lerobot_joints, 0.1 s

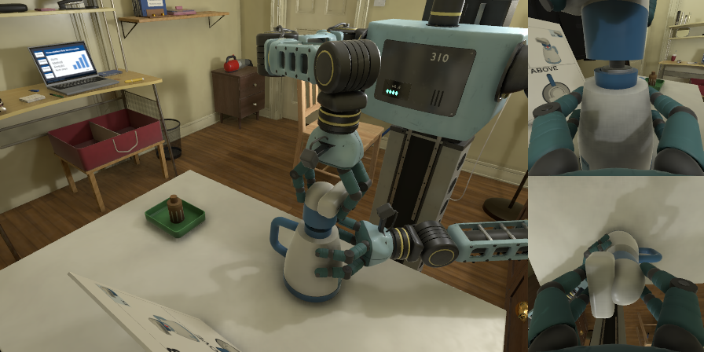R joints 93 5 -84 71 -89 97 -32, 495 33 209, 0 0 -100, 14 -99 0, 59, tips 18 -36 131, 19 39 131, -19 38 131, -19 -37 131. L joints 6 37 -44 108 -146 -4 -94, 493 27 101, 70 -71 0, -71 -70 -1, 69, tips 19 42 131, 19 -43 131, -19 -56 131, -19 56 131. Torso joints 648. Base. Camera 882 264 522, -61 -60 -52, -71 71 1
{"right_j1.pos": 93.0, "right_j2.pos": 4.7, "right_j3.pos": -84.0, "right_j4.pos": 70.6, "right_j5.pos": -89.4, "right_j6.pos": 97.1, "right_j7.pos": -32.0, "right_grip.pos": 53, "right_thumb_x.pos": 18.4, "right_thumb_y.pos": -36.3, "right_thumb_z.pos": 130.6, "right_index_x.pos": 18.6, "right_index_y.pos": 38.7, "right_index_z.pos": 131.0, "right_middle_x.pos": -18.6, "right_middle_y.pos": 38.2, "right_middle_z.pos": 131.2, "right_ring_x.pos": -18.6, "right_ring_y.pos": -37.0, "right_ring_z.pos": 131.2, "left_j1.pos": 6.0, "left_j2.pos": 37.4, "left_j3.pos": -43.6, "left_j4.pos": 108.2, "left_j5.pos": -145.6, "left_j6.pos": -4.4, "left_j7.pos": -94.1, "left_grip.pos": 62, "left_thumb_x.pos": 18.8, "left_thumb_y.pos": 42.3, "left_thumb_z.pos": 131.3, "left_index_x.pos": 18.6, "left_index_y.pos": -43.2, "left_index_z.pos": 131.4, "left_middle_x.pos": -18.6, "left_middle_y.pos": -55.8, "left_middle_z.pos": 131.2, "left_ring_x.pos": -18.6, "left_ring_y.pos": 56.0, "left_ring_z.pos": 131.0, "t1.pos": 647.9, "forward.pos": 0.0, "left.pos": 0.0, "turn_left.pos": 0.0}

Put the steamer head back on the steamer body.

{"right_j1.pos": 92.7, "right_j2.pos": 4.8, "right_j3.pos": -84.1, "right_j4.pos": 70.5, "right_j5.pos": -89.6, "right_j6.pos": 96.8, "right_j7.pos": -32.1, "right_grip.pos": 40, "right_thumb_x.pos": 18.4, "right_thumb_y.pos": -11.5, "right_thumb_z.pos": 125.0, "right_index_x.pos": 18.6, "right_index_y.pos": -0.4, "right_index_z.pos": 119.1, "right_middle_x.pos": -18.6, "right_middle_y.pos": -0.9, "right_middle_z.pos": 119.2, "right_ring_x.pos": -18.6, "right_ring_y.pos": 1.9, "right_ring_z.pos": 119.0, "left_j1.pos": 6.2, "left_j2.pos": 37.2, "left_j3.pos": -43.6, "left_j4.pos": 107.9, "left_j5.pos": -145.5, "left_j6.pos": -4.4, "left_j7.pos": -94.0, "left_grip.pos": 49, "left_thumb_x.pos": 19.4, "left_thumb_y.pos": 15.3, "left_thumb_z.pos": 127.3, "left_index_x.pos": 16.6, "left_index_y.pos": -2.4, "left_index_z.pos": 122.4, "left_middle_x.pos": -20.6, "left_middle_y.pos": -17.8, "left_middle_z.pos": 130.2, "left_ring_x.pos": -20.6, "left_ring_y.pos": 19.9, "left_ring_z.pos": 131.0, "t1.pos": 647.9, "forward.pos": -0.1, "left.pos": 0.1, "turn_left.pos": 0.0}
